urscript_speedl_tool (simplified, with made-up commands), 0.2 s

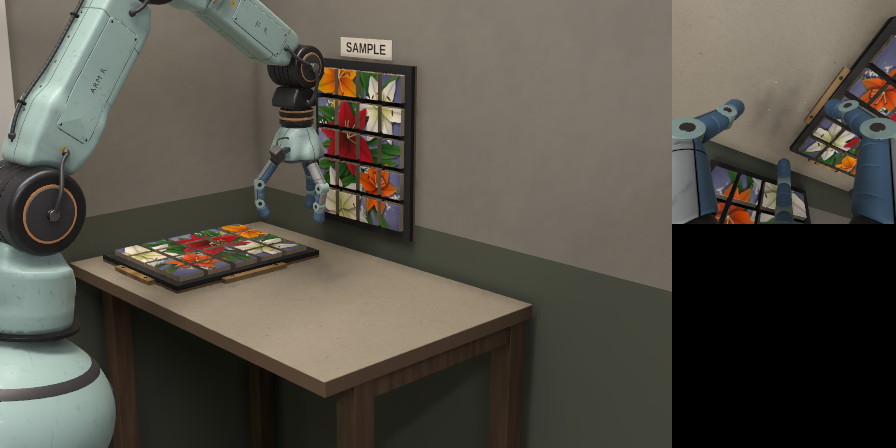R -71 409 1646, 0 100 1, -65 -1 76, 100, tips 0 -58 147, 50 29 146, -50 29 147. Base. Camera 542, 0 26 97, 100 1 0

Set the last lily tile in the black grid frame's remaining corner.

speedl(in_tool([0.003, -0.002, -0.004, 0.00, 0.00, 0.00]), a=5)
rq_move(76)
set_thumb([0.000, 0.000, 0.000])
set_index([0.000, 0.000, 0.000])
set_middle([0.000, 0.000, 0.000])
set_base([0.000, 0.000, 0.00])
